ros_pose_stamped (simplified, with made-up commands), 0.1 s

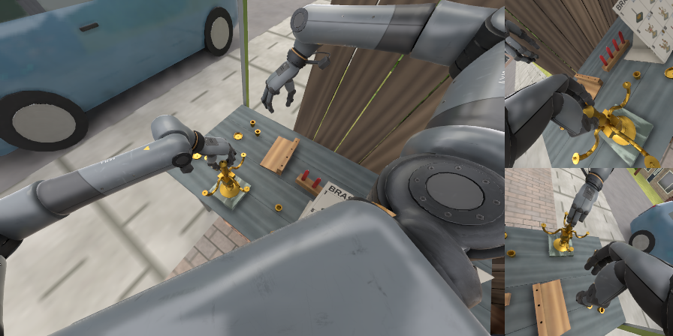R 538 -313 347, -7 -13 -99, 17 98 -14, 46, tips 17 15 124, 26 78 125, 6 78 125, -13 40 67. L 445 -54 244, 0 1 -100, -7 100 1, 23, tips 18 -28 123, 25 -66 124, 6 -68 124, -13 -41 58. Base. Head -23 59. Camera 112 -26 750, 47 -20 -86, -39 -92 0
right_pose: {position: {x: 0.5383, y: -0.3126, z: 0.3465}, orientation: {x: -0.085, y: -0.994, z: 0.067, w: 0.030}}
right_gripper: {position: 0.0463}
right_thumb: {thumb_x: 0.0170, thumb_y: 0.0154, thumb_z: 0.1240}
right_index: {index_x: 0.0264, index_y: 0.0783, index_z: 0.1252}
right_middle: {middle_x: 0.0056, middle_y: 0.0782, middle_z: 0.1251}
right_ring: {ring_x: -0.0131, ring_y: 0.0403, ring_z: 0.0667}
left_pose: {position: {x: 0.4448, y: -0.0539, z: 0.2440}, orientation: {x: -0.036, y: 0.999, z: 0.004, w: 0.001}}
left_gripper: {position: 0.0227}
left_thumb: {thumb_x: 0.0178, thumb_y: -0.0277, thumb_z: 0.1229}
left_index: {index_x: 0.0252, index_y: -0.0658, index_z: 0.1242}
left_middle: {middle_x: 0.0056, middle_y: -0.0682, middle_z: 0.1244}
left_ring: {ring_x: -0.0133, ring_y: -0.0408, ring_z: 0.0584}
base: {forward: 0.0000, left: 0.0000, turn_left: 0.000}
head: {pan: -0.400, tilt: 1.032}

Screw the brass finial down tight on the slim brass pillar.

right_pose: {position: {x: 0.5389, y: -0.3129, z: 0.3461}, orientation: {x: -0.085, y: -0.994, z: 0.067, w: 0.031}}
right_gripper: {position: 0.0462}
right_thumb: {thumb_x: 0.0169, thumb_y: 0.0157, thumb_z: 0.1240}
right_index: {index_x: 0.0266, index_y: 0.0785, index_z: 0.1252}
right_middle: {middle_x: 0.0056, middle_y: 0.0779, middle_z: 0.1250}
right_ring: {ring_x: -0.0131, ring_y: 0.0402, ring_z: 0.0668}
left_pose: {position: {x: 0.4476, y: -0.0529, z: 0.2429}, orientation: {x: 0.185, y: 0.983, z: 0.003, w: 0.002}}
left_gripper: {position: 0.0081}
left_thumb: {thumb_x: 0.0179, thumb_y: -0.0354, thumb_z: 0.1210}
left_index: {index_x: 0.0252, index_y: -0.0618, index_z: 0.1232}
left_middle: {middle_x: 0.0056, middle_y: -0.0636, middle_z: 0.1234}
left_ring: {ring_x: -0.0133, ring_y: -0.0415, ring_z: 0.0577}
